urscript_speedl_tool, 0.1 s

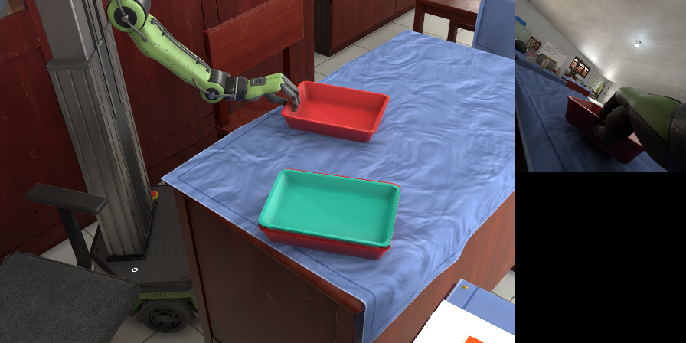R 40 822 1323, 66 75 4, 76 -65 -5, 0, tips 18 42 122, 21 56 125, 4 50 123, -12 47 120. Camera 1621, -4 62 78, 100 7 0

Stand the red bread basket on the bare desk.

speedl(in_tool([-0.008, -0.025, 0.026, 0.08, 0.07, 0.04]), a=5)
rq_move(255)
set_thumb([0.000, 0.000, 0.000])
set_index([0.000, 0.000, 0.000])
set_middle([0.000, 0.000, 0.000])
set_ring([0.000, 0.000, 0.000])
